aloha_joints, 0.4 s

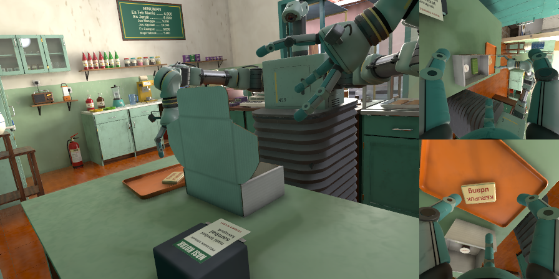R joints 102 30 -102 83 -111 103 27, 566 -173 107, 0 0 -100, -99 13 0, 111, tips 0 -63 147, 55 31 147, -55 32 147. L joints 98 53 -74 57 -75 98 -71, 620 312 314, 30 -81 -51, 46 -34 82, 142, tips 0 82 147, 71 -41 147, -71 -41 147. Torso joints 275. Base. Camera 1125 630 350, -65 -73 -22, -73 68 -11
[1.705, 0.920, -1.292, 1.000, -1.313, 1.703, -1.246, 1.00, 0.000, 0.082, 0.147, 0.071, -0.041, 0.147, -0.071, -0.041, 0.147, 1.776, 0.522, -1.774, 1.446, -1.943, 1.800, 0.466, 0.78, 0.000, -0.063, 0.147, 0.055, 0.031, 0.147, -0.055, 0.032, 0.147, 0.275, 0.000, 0.000, 0.000]

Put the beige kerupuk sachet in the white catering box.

[1.703, 0.923, -1.289, 1.005, -1.310, 1.696, -1.240, 1.00, 0.000, 0.082, 0.147, 0.071, -0.041, 0.147, -0.071, -0.041, 0.147, 1.720, 0.467, -1.804, 1.255, -1.934, 1.744, 0.251, 0.78, 0.000, -0.063, 0.147, 0.055, 0.031, 0.147, -0.054, 0.031, 0.147, 0.275, 0.000, 0.000, -0.001]
